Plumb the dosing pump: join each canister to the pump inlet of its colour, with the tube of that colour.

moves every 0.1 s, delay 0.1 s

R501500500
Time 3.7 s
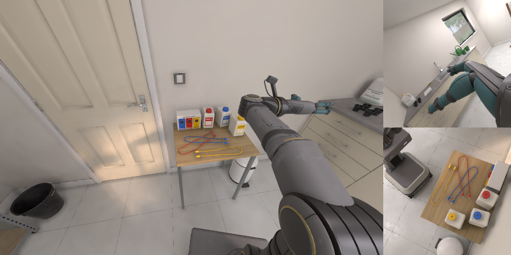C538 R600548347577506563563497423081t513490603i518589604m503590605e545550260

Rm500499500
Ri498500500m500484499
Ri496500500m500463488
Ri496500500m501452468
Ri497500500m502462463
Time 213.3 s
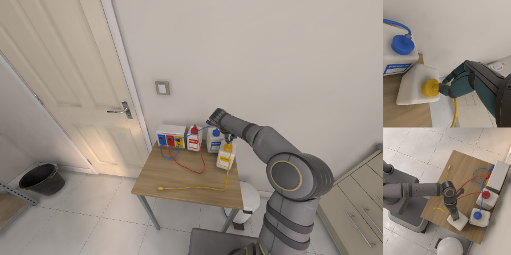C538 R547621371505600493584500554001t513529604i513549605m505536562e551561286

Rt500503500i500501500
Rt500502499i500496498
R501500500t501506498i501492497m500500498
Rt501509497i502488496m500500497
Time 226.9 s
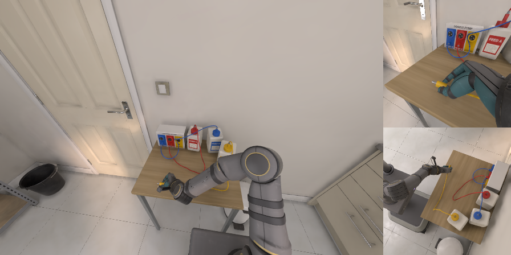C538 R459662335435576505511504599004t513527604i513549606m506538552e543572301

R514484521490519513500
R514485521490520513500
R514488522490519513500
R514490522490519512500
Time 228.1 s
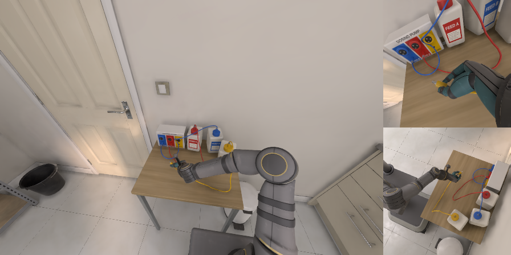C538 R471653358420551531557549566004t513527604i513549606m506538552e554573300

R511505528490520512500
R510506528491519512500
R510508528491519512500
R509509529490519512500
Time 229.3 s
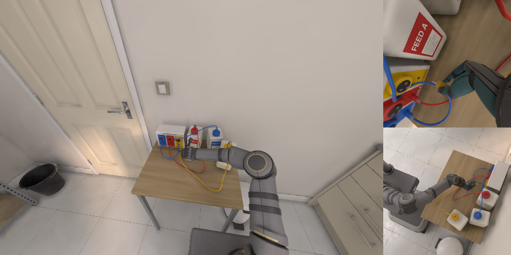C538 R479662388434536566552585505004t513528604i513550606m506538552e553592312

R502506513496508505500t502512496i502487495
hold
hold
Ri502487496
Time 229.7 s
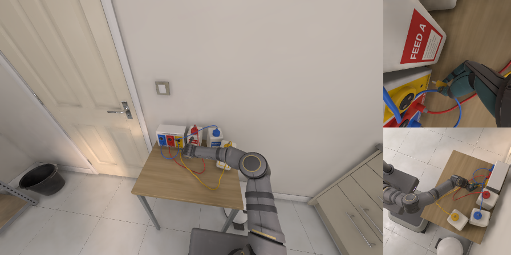C538 R479665393438536570547588497004t514527604i513549606m506538552e551596314

hold
hold
hold
hold
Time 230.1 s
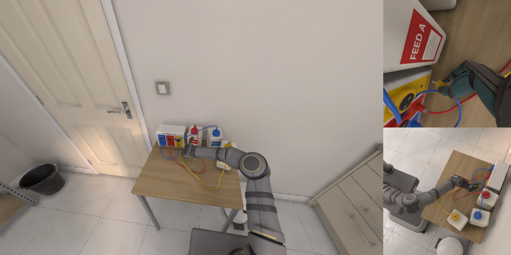C538 R479665393439536570547588497004t514528604i513550606m506537552e551596314

hold
hold
R500498500
hold
hold
R501499500
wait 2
R500500504499500501500
R499500508
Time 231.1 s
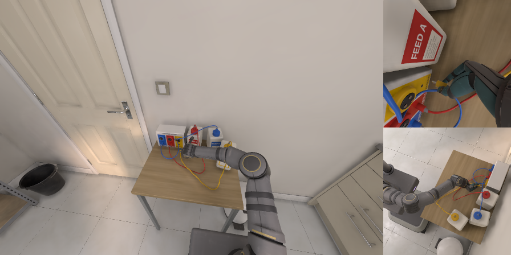C538 R479664393439536570547588497004t514528604i513550606m506537552e551596314

R496499512498500501500
R493499513498500500500
R490499511
R490500509
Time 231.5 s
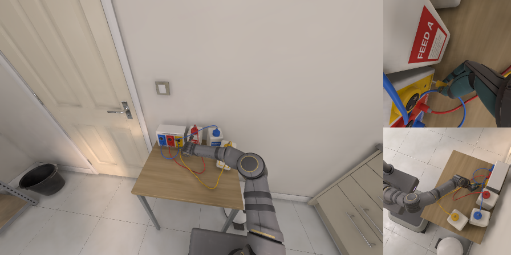C538 R478664396438536570547588495004t514528604i513550606m506537552e549598315

R490499506499500500500
R493499504
R495499501
hold
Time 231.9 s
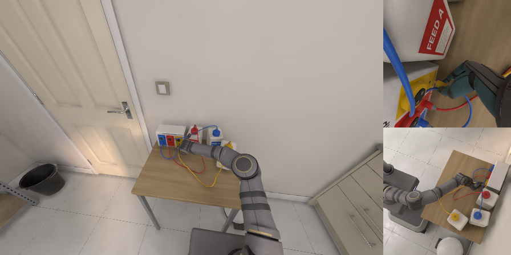C538 R475665398438538569547588494004t514528604i513550606m506537552e545601316

hold
hold
hold
Rt500512496
hold
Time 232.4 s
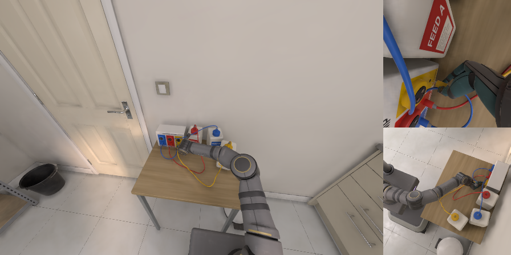C538 R474664398439538569547588494004t514528604i513550606m506537552e545601316

hold
hold
R501499501
R501499503
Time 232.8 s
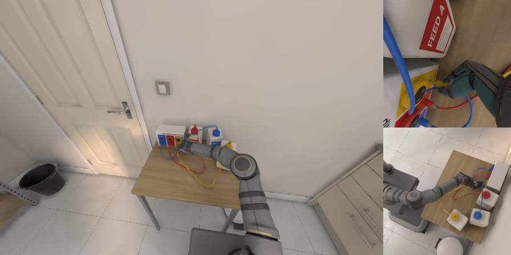C538 R474664398438538569547588494004t513528604i513550606m506537552e545601316

R501499505
R501499506
R502499506
hold
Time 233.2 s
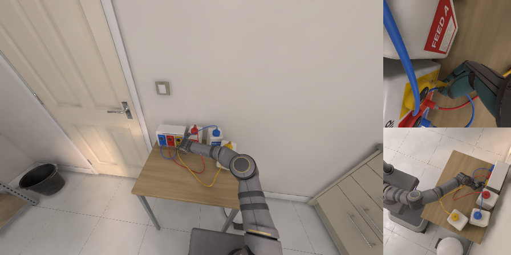C538 R474664400438538569547588494004t513528604i513550606m506537552e544602316

hold
Rt502513496i503485494
Rt501511497i502486495
hold
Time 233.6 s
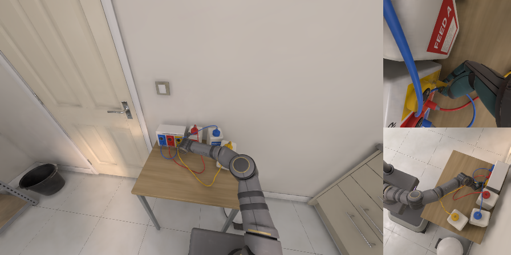C538 R475664401438538569547588494003t513528604i513550606m506537552e544602316

Rt501514495i502484494
Rt501512496i502487495
hold
hold
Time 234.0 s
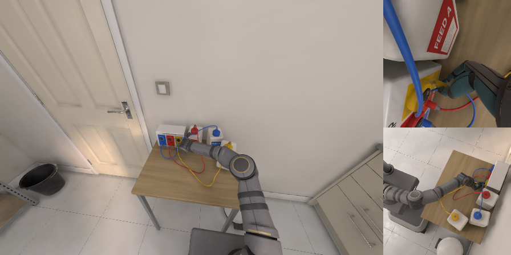C538 R475664401438538569547588494004t513527604i513550606m506537552e544602316

R500499502
R500499504
R501498506t502513496i503485495
R502498507t502515495i503483494
R503497507t503518494i504480492
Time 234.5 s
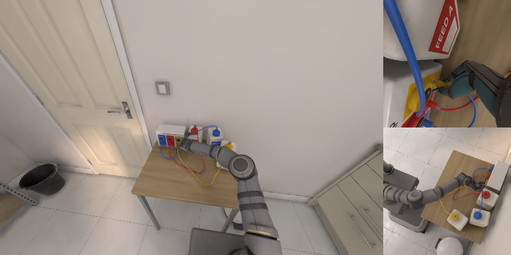C538 R474664401438538569547588494004t513528604i513550606m506537552e543603316

R502497508t503519493i504478491
R500498507t503521492i505475489
R498499507t504523490i506473487
hold
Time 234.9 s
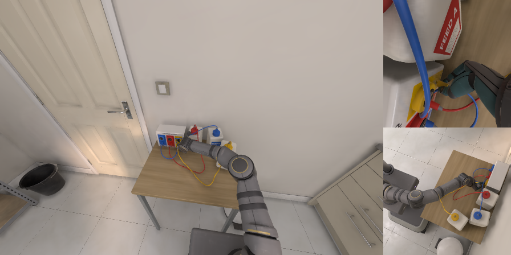C538 R475664403438538569547588493003t512529604i513550606m506537552e543603317

hold
R501499504
R502499502
R502499501
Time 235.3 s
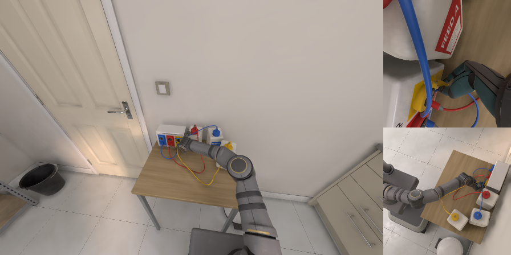C539 R479666405440538570547588493002t513530604i513551606m506537552e546606318

hold
R501499501
hold
hold
hold
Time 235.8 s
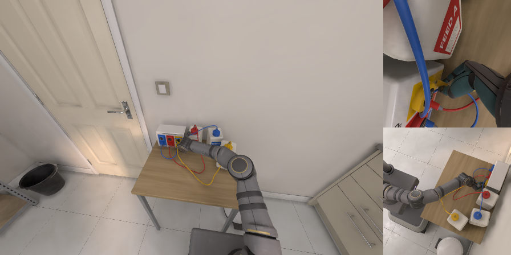C538 R474664402439538569547588494003t513529604i513551606m506537552e543603317

hold
Rt502511496i503486495
Rt499500500i500499500
Rt500499500i500501500
Rt500499500i499501500
Rt501498500i500501500
Rt501497500i500502500
Rt501494500i500505499m500499504
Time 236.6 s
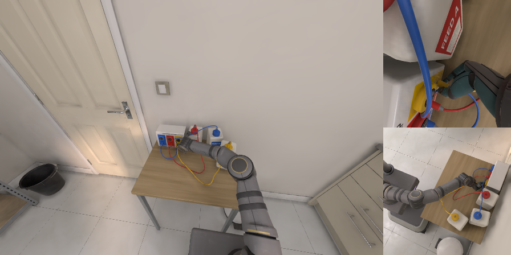C538 R474664403439538569547588494006t513527604i513553607m506537552e543603316

Rt500496500i500504498
Rt500498500i500502499m500499507
Rt499500500m500500504
R501500497i500499500m499500505
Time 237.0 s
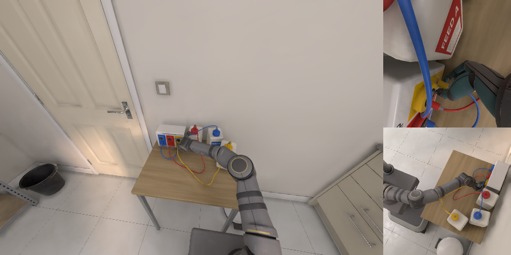C538 R474664403438538569547588494012t513523604i513557605m506536558e542603316

R500500491m499500504
R500501487m500500502
R500500486m500500502
R500501489
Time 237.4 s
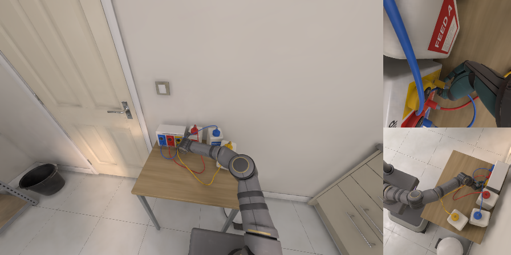C538 R474664400438538569547588494011t513523604i513556605m505536561e543602316

hold
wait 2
Ri500499500
Rt501507499i501493499m500501499
Rt500502500i500498500m500501500
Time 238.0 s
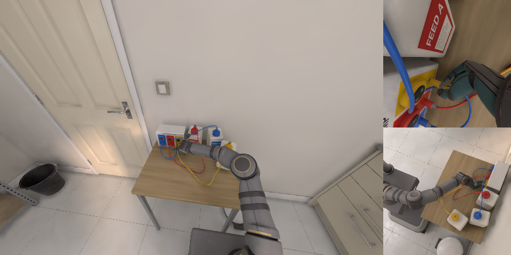C538 R474665398438538569547588494011t513523604i513556605m505536562e545601316

Rt501505499i501495499
Rt501513496i502488496m500500498
Rt500501500i500498500m500499500
Rt501508498i501492498m500500498
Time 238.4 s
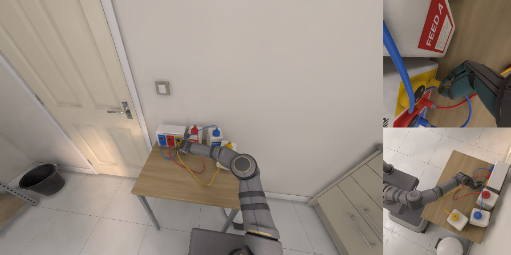C538 R474665398438538569547588494002t513529603i514549604m505537562e545601316

Rt499494502i498506502m500500501
Rt499494502i498507502
Rt499492502i498508502
Rt500497500i500503500m500500501
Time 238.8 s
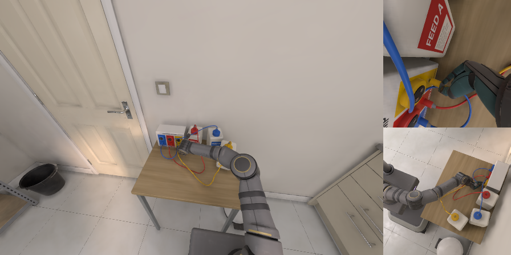C538 R474665398438538569547588494004t513527604i513551605m505537562e545601316

Ri500500499
Rt500502499i500499499
Rt500501500i500499500
Rt500503500i500498500
Rt500504500i500496500
R501498500t500504500i501495500
Rt500504500i501495500
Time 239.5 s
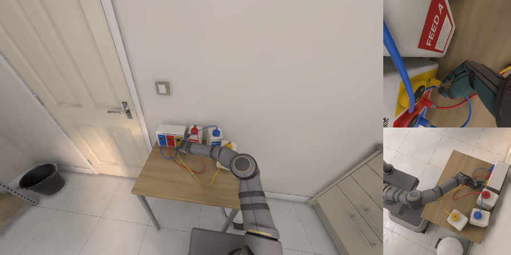C538 R474665398438538569547588494005t513527604i513552605m505537562e545601316

Rt500504500i501495500
R501499499t500504500i499500500
Rt500500499i500498500
Rt500504499i501494498m500500499
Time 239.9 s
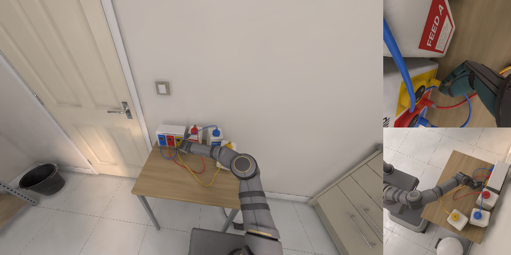C538 R474664398438538569547588494000t513530605i513549606m505537562e545601316

R501500500t501507497i502490496m500500497
Rt501510497i502488496
Rt501511497i502489496m500500497
Rt501510497m500500497
hold
Rt501511496m500500497
Ri501489496
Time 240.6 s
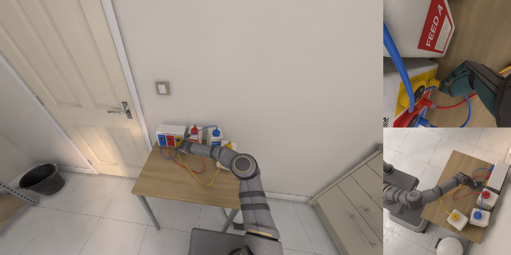C538 R474664398438538569547588494000t513531604i514546605m505537557e545601316

hold
Rm500500498
R501499502t501516494i503483493m500500498
R501499505t503523490i505477489
R501498508i505477488m500501498
R501497511i504477488
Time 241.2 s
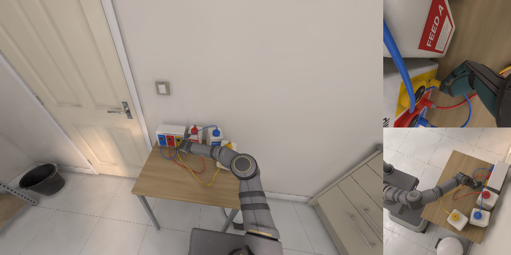C538 R474664398438538569547588494000t512532604i514546605m505537554e545601316

R501497513t504519492i504481491
R501496515t504514495i503486494
R501496515t503508498i501491497m500499502
Rt503505499i501493498m500499503
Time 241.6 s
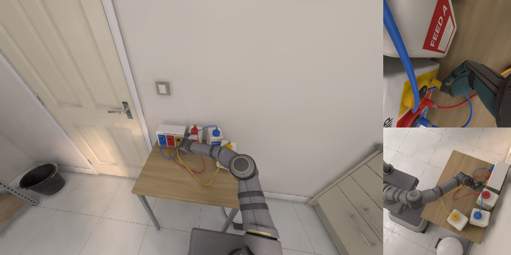C539 R479666401439539569547588492000t511533604i516547606m505538553e547604318

R500498513t502506498i499491497m500499504
Ri501491497
Rm500500502
Rm500500502
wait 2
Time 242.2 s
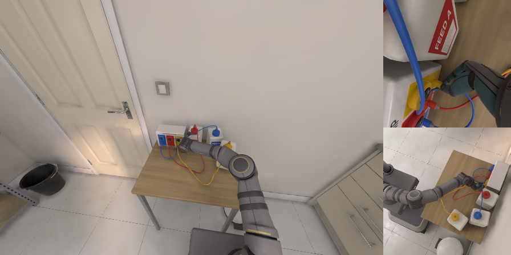C539 R479665403440539570547588492000t512534603i513548606m505537558e547604318

R499501504
R500502498t501503499i501493498
R500502497t500501500i500498500
Rt499500500i500501500
Rt499500500i500503500
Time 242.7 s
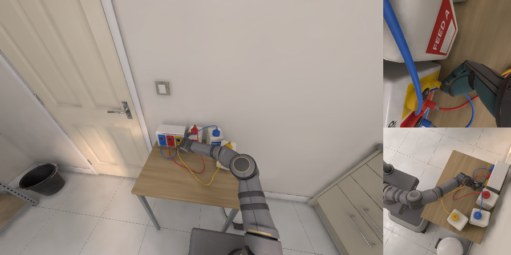C538 R475664400439538569547588493000t512533604i513547606m505537559e544601316

Rt500499500i500503500
Rt499498499i499504500
Rt500494500i499507500
Rt500489500i499508500m500500502
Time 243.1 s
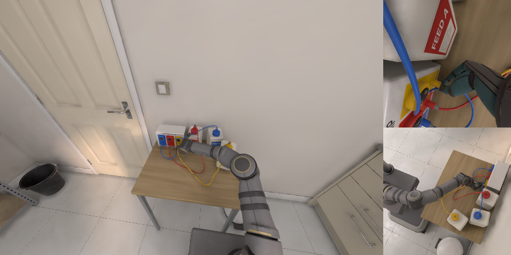C538 R475664399439538569547588494000t512531604i513550606m505537559e544601316

hold
Rt501495501i500503500
Rm500500502
hold
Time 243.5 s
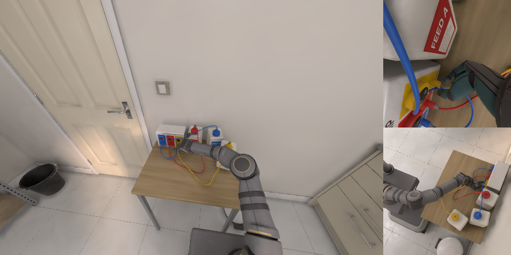C538 R475664399438538569547588494013t513522605i513557606m506537561e544601316

Rt500499500i500501500
R503498497t500498500i500502500
R505497493
R509495488
R511493485
R513492483
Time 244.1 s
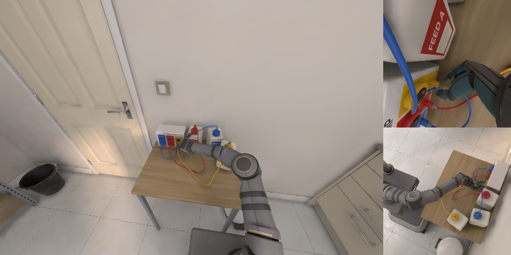C538 R476663398438538569547588494015t513520605i513559606m506537562e546599315

R512492483
R509494487
hold
hold
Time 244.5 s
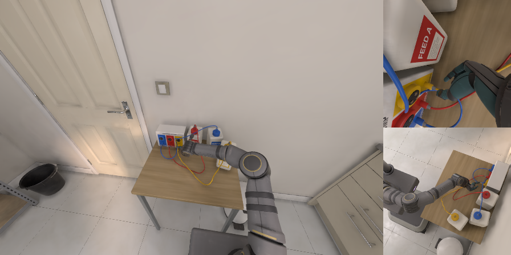C538 R479661393438537569547588494015t513520605i513559606m506537562e551595313

hold
hold
R501492490500498497500t500496500i500504500
R502485480499495493500t500490500i500509500
R502476466498491487500t500485500i500514500e507475488
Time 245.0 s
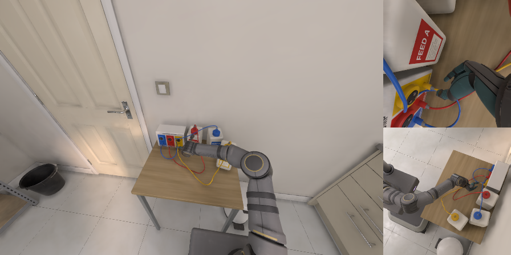C538 R480661392438538569547588494016t513520605i513559606m506537562e552594313

R502471457497489484500t500486500i500514500e507471485
R500469451497487481500
R499468448497486480500
R497469446497486479500
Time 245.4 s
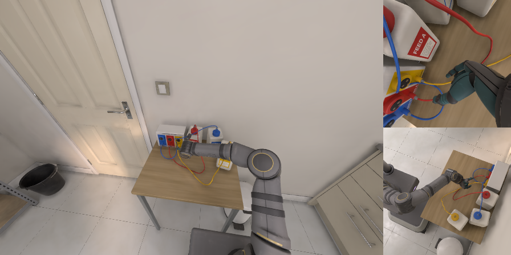C538 R480653379438549562561579498038t512505605i513575606m506537562e554585308

R497469446497486479500
R496471447497486479500
R496472448496485479500
R495473449496485479500
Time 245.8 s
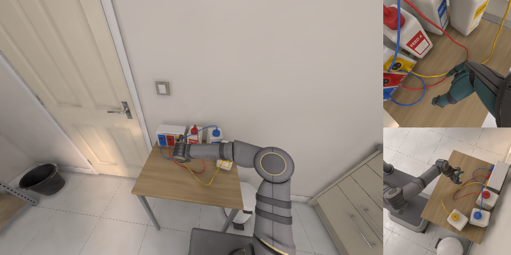C538 R479644362443564551577564507041t513503605i513576606m506537562e552574301

R494474450496486480500e489482484
R494475451497486480500e487485486
R494476451497486480500
R494478453496486479500
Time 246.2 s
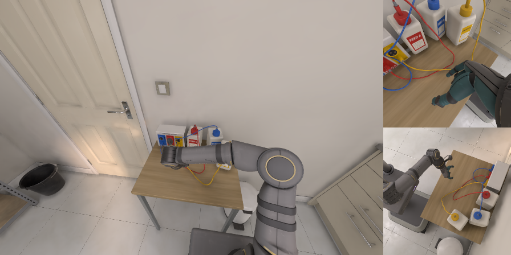C538 R478636345452578540587545518041t513503605i513576606m506537562e549568296

R494480453496486479500
R494483457497487480500
R495485461497488483500
R497489468498490486500
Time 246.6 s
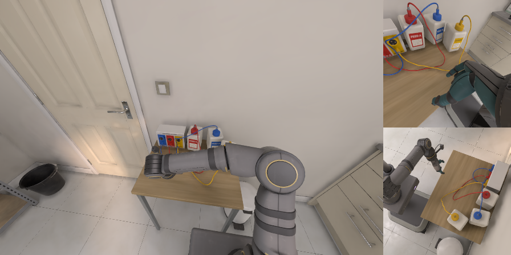C538 R476629330466589530592525531041t513503605i513576606m506537562e543563292

R498493475498492489500
R500496485
hold
hold
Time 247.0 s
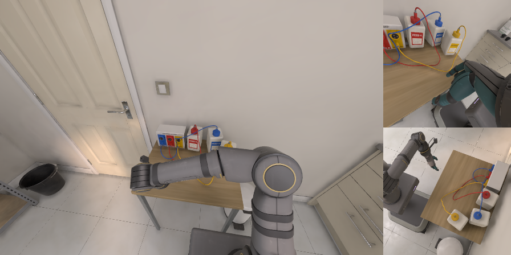C538 R475627321476593526591513539041t513503605i513576606m506537562e539562290

hold
hold
hold
hold
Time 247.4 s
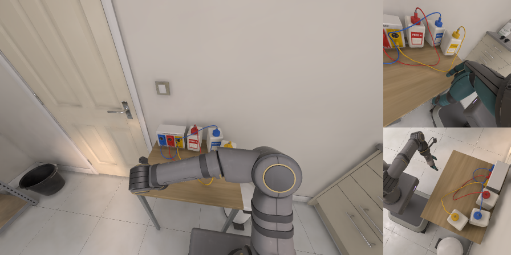C538 R475627320476594525591512540041t513503605i513576606m506537562e539562290

R501500501
hold
hold
hold
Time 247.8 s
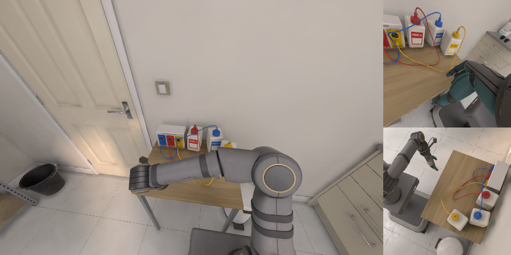C538 R475627320476594525591513540041t513503605i513576606m506537562e539562290

done
